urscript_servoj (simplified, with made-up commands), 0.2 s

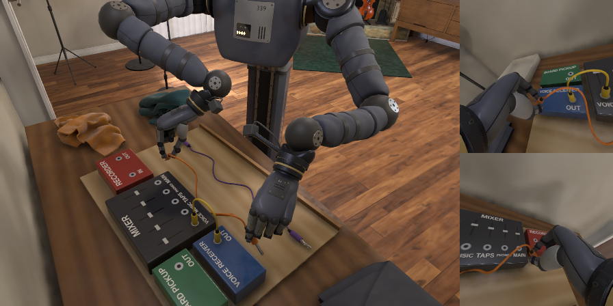R joints 90 12 -113 103 -128 106 -28, 529 -75 121, 26 -7 -96, 55 -81 21, 2, tips 13 35 125, 17 59 127, 6 45 63, -10 43 57, -22 41 51. L joints 44 35 -40 87 34 -58 37, 685 217 121, 20 -18 -96, -98 -2 -20, 3, tips 13 -33 124, 16 -57 125, 6 -45 63, -10 -43 57, -22 -42 51. Torso joints 687. Base. Camera 1064 330 639, -72 -31 -62, -40 92 0
right: servoj([1.5790, 0.2031, -1.9653, 1.7902, -2.2281, 1.8480, -0.4912])
right: rq_move(250)
right: set_thumb([0.013, 0.035, 0.125])
right: set_index([0.017, 0.059, 0.127])
right: set_middle([0.006, 0.045, 0.063])
right: set_ring([-0.010, 0.043, 0.057])
right: set_little([-0.022, 0.041, 0.051])
left: servoj([0.7726, 0.6163, -0.6906, 1.5250, 0.5882, -1.0108, 0.6510])
left: rq_move(247)
left: set_thumb([0.013, -0.033, 0.124])
left: set_index([0.016, -0.057, 0.125])
left: set_middle([0.006, -0.045, 0.063])
left: set_ring([-0.010, -0.043, 0.057])
left: set_little([-0.022, -0.042, 0.051])
set_torso([0.687])
set_base([0.000, 0.000, 0.0000])

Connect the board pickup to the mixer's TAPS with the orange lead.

right: servoj([1.5630, 0.1930, -1.9445, 1.7633, -2.2892, 1.8348, -0.3718])
right: rq_move(255)
right: set_thumb([0.015, 0.046, 0.122])
right: set_index([0.017, 0.047, 0.122])
right: set_ring([-0.010, 0.043, 0.056])
right: set_little([-0.021, 0.041, 0.052])
left: servoj([0.7726, 0.5622, -0.6438, 1.4717, 0.6096, -0.9812, 0.7227])
left: rq_move(255)
left: set_thumb([0.015, -0.042, 0.122])
left: set_index([0.018, -0.049, 0.123])
left: set_little([-0.021, -0.041, 0.051])
set_base([0.000, 0.000, -0.0003])
